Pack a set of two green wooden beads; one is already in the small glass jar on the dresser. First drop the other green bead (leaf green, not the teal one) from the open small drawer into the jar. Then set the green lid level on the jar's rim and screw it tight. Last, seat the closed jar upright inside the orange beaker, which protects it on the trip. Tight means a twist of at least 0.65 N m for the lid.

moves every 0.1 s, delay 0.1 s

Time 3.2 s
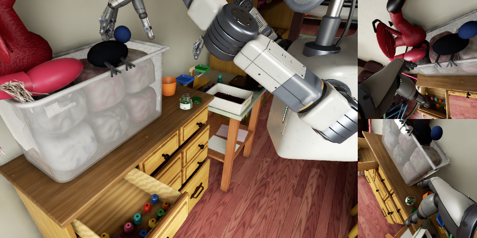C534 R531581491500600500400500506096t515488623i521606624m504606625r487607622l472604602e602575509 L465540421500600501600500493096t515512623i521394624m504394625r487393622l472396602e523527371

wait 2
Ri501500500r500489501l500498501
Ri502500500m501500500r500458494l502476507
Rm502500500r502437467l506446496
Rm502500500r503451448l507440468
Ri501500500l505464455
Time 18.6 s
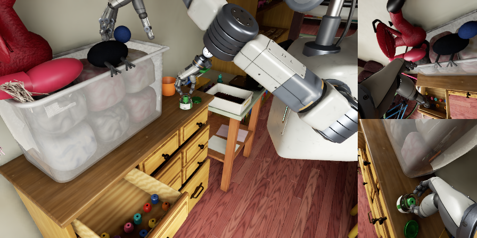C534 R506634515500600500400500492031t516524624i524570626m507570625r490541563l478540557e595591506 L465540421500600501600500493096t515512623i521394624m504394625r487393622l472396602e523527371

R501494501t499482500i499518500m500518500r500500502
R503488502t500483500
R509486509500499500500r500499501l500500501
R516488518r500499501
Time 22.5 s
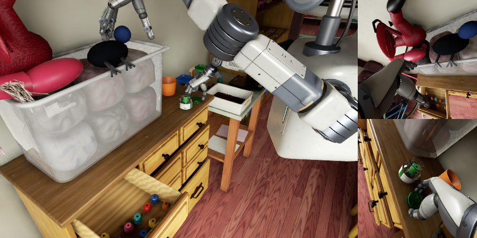C534 R521653532500600500401500490053t515512624i523579626m506581625r490540566l478540559e598600500 L465540421500600501600500493096t515512623i521394624m504394625r487393622l472396602e523527371

Rt504544487i498481496m499479494r500500497
Rt504545484i498478495m499478493r500500497l501500497
Rt504545483i498475494m499475492r500500497
Rr500500497l501501498
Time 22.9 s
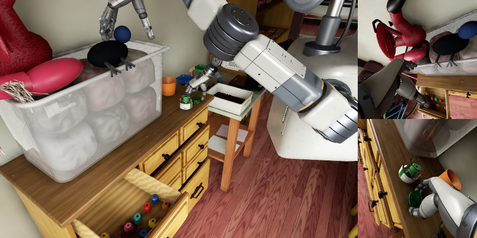C534 R521653532500600500401500490047t516517624i523579625m505579625r490540563l479540557e598600500 L465540421500600501600500493096t515512623i521394624m504394625r487393622l472396602e523527371

Rr500500497l500501498
Rr500500497l500500498
Rl500500498
R500499500r500501498l500501498
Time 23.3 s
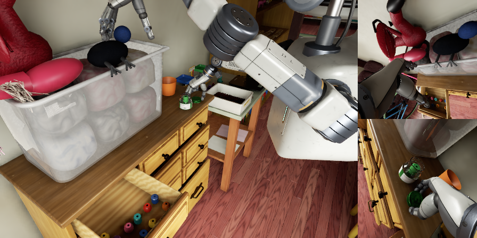C534 R521653533500600500401500490047t516517624i524579625m505579625r490540559l479540554e598600500 L465540421500600501600500493096t515512623i521394624m504394625r487393622l472396602e523527371

R500492500
R500484500
R500474499500499501500t503544483r499501499l500501498
R499465497500497501500e504486508
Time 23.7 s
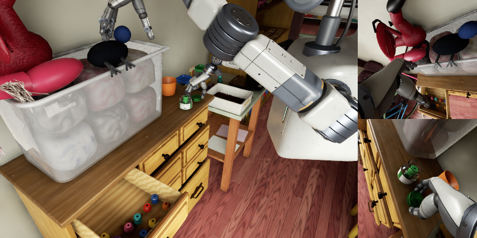C534 R521650533500600500401500490046t516517624i525579625m504579625r490541558l478541552e599599501 L465540421500600501600500493096t515512623i521394624m504394625r487393622l472396602e523527371

R497462492500491500500
R494464486500486500500m502476492r500501499
R492472484500484500500
R491480483500482500500
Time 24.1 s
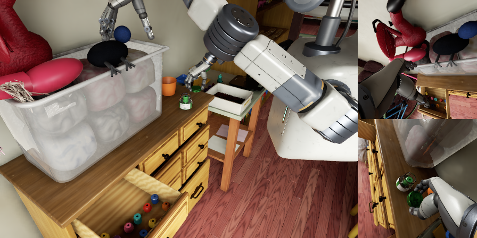C534 R520634529499600500403500478046t516517624i525578625m505579625r490542556l478542551e599593504 L465540421500600501600500493096t515512623i521394624m504394625r487393622l472396602e523527372

R490487484499482499500
R488489485499483499500
R485491486500483500500
R484494487500483501500
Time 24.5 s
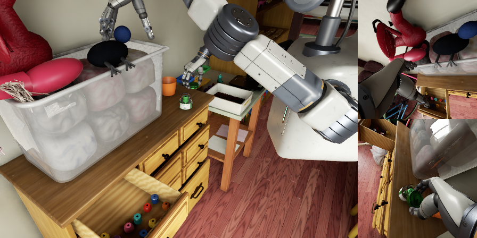C534 R515627522500600500412500452046t515517624i525578625m506579625r490543556l478542550e593587508 L465540421500600501600500493096t515512623i521394624m504394625r487393622l472396602e523527372

R485496490500485500500
R486498493500487500500
R489499495500491500500
R493500497500494500500
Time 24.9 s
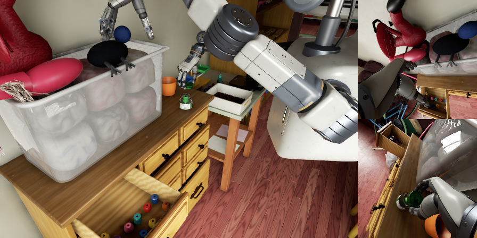C534 R508625517500600500426500433046t515517624i525578625m506579625r490543556l478542550e585579511 L465540421500600501600500493096t515512623i521394624m504394625r487393622l472396602e523527371

hold
hold
hold
R500500499
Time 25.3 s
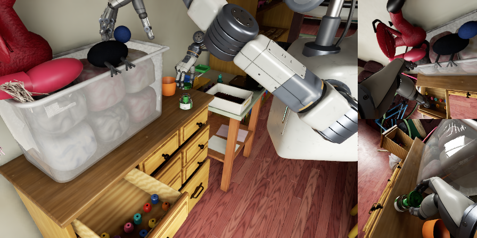C534 R507625516500600500430500429046t515517624i525578625m506579625r490543556l478542550e582579511 L465540421500600501600500493096t515512623i521394624m504394625r487393622l472396602e523527372

R500501499
R500506499
R499512499
R499517499
